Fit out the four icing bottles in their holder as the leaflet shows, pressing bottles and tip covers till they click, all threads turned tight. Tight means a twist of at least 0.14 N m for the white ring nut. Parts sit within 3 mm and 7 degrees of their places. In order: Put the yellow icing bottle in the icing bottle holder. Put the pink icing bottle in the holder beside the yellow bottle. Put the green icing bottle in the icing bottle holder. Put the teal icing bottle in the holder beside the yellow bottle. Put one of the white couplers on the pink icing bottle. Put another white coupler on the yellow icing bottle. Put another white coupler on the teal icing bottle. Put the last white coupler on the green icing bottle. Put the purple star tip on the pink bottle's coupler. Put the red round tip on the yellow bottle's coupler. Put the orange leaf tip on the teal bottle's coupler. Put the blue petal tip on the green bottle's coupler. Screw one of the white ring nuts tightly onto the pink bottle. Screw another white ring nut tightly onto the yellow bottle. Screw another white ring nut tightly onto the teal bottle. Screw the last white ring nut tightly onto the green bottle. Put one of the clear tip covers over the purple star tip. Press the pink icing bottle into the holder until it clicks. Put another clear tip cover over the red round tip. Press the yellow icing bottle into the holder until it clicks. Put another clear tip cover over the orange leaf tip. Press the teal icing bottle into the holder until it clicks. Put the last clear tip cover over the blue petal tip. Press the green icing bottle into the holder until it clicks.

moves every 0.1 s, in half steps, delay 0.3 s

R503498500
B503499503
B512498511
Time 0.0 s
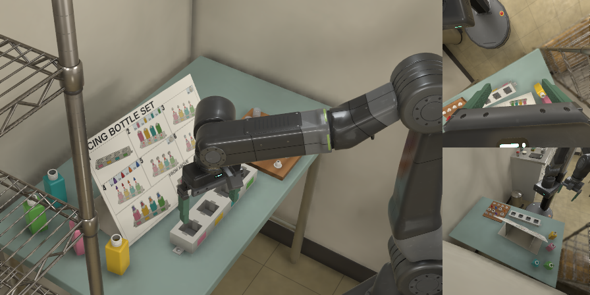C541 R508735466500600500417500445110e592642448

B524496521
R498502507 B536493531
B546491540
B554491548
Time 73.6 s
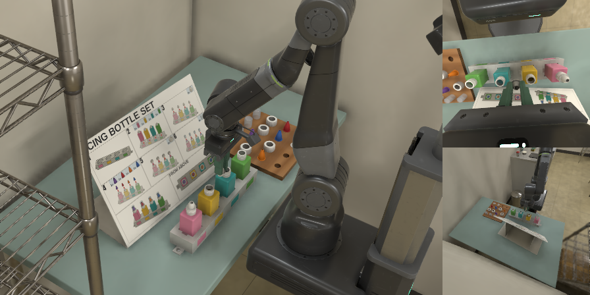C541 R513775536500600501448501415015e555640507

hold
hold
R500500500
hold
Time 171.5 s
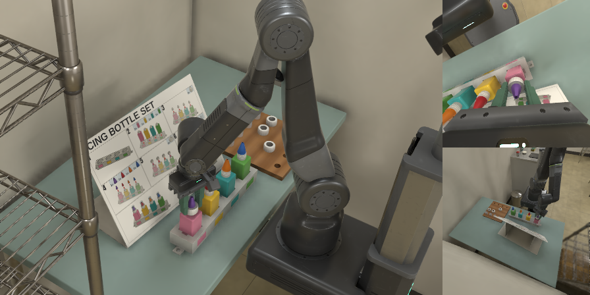C541 R498785513500600500415500448034e538644500

R503496500500582500500
R503498500500582500500
R503498500500582500500
R501498501500580500500
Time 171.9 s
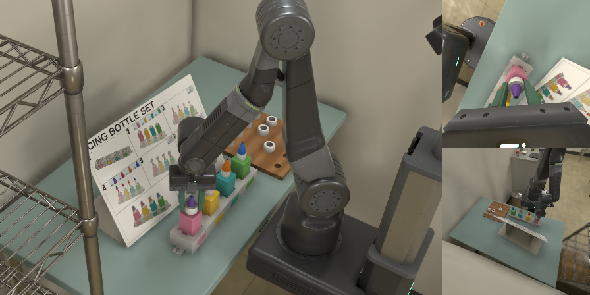C541 R498785514500600500400500506034e538644500

R501498501500566500500
R501498501500552500500
R500500500500530500500
hold
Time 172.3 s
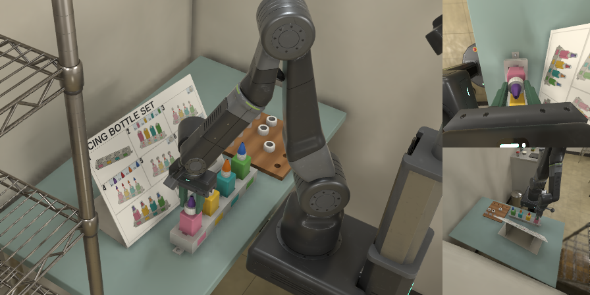C541 R498785513500600500419500559035e539644500

hold
R500500500500502500512
hold
hold
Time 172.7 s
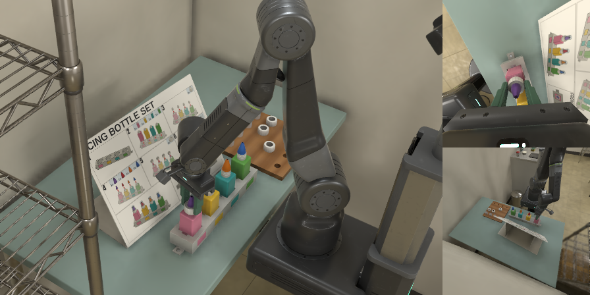C541 R498785513500600500431500572034e539644500

hold
hold
R503498500
hold
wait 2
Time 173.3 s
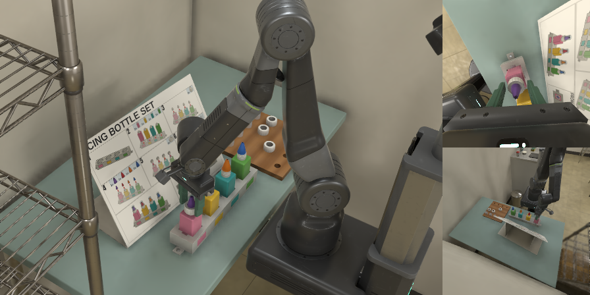C541 R498785513500600500431500573047e539644500

R501486501
R501468501
R501450501
R504440504500498500500
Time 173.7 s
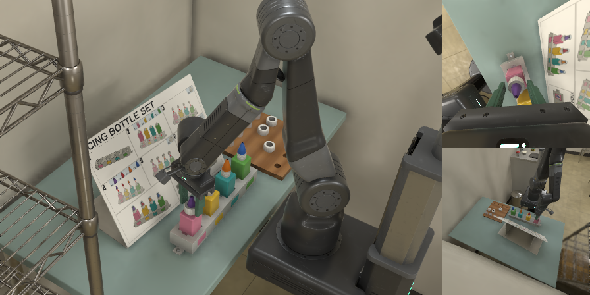C541 R498783513500600500431500573047e540643500

R514438519500486500500
R527444540500470500500
R540458563500452500500
R551470578500440500500
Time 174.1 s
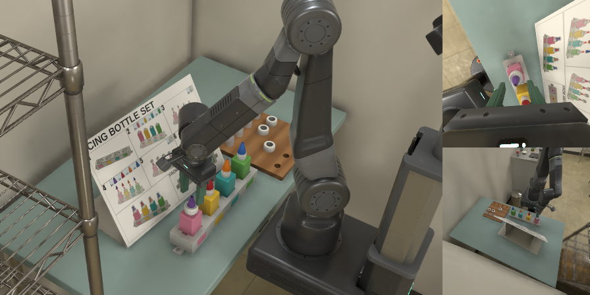C541 R499772515500600500428500570047e554640501

R555482585501434499500
R557490588501432499500
R557498588501430499500
R557502588501430499500
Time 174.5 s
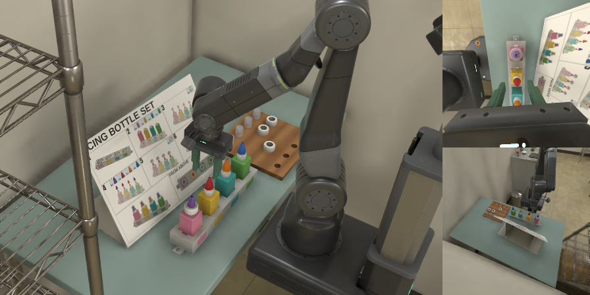C541 R509764531499600499406500535047e567638503

R557506588501432499500
R556510587501432499500
R556516587501430499500
R556520587503430500500
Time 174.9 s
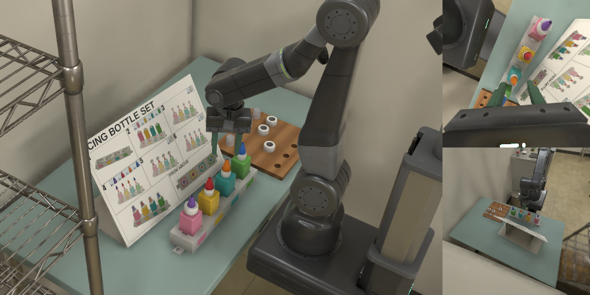C541 R521764549499600499401499484047e567638506

R556524587504432499500
R555528585503432497500
R553534584501432499500
R552540582501432499500
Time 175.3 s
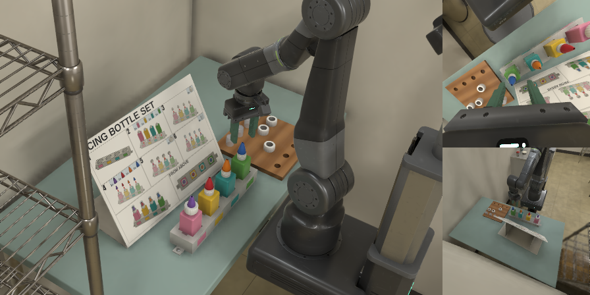C541 R533768568499600499422499438047e562639514

R552546580501430499500
R549552577501430499500
R545562572503432500500
R542568565503434500500
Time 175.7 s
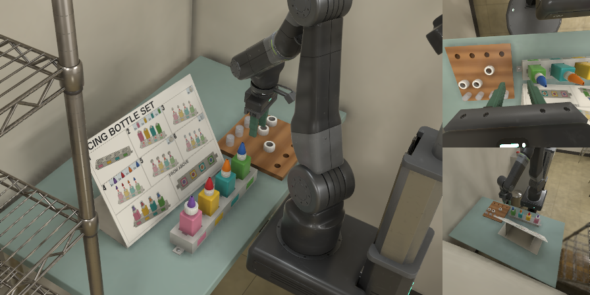C541 R545776585500600499462499407047e557643531

R534568553501446499500
R526564538501460499500
R516550524501478499500
R508532512
